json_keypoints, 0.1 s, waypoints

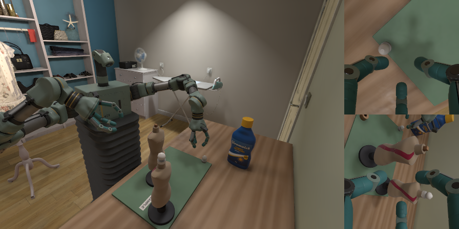R 440 -170 351, 45 66 -61, 85 -10 52, 53, tips 0 -32 147, 27 16 146, -34 19 146. L 603 215 139, 14 -4 -99, -4 -100 3, 43, tips 0 29 147, 26 -15 147, -26 -15 147. Base. Camera 990 -461 647, -60 69 -40, 75 66 3
{"right": {"points": [386.3, -249.0, 423.9, 409.7, -166.7, 332.3, 471.1, -173.9, 370.1], "thumb": [0.0, -32.5, 146.6], "index": [26.9, 15.6, 146.5], "middle": [-34.1, 19.3, 146.4]}, "left": {"points": [586.2, 219.4, 257.4, 601.6, 183.3, 139.7, 604.1, 246.5, 137.6], "thumb": [0.0, 29.4, 146.8], "index": [25.8, -14.9, 147.2], "middle": [-25.6, -15.0, 146.8]}, "base": [0.0, 0.0, 0.000]}

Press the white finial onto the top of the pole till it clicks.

{"right": {"points": [385.8, -249.1, 424.2, 409.1, -167.0, 332.3, 471.0, -174.5, 370.3], "thumb": [0.0, -33.2, 146.7], "index": [27.2, 15.8, 146.6], "middle": [-34.2, 19.3, 146.3]}, "left": {"points": [626.9, 243.8, 208.5, 633.3, 212.8, 88.4, 634.9, 276.5, 89.0], "thumb": [0.0, 29.5, 146.8], "index": [25.6, -14.9, 147.2], "middle": [-26.5, -15.2, 146.8]}, "base": [0.0, -0.6, 0.000]}
